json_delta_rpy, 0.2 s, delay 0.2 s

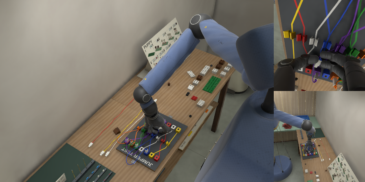R 615 -266 21, -4 -29 -95, 95 30 -13, 4, tips 0 -13 158, 15 11 159, -15 15 161. Base. Camera -80 654 1445, 49 -52 -69, -73 -68 -1

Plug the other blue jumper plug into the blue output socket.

{"arm": {"position": {"x": 10.8, "y": -0.8, "z": 2.6}, "rotation": {"roll": 2.6, "pitch": -0.5, "yaw": 3.5}, "grip": 0.00}}
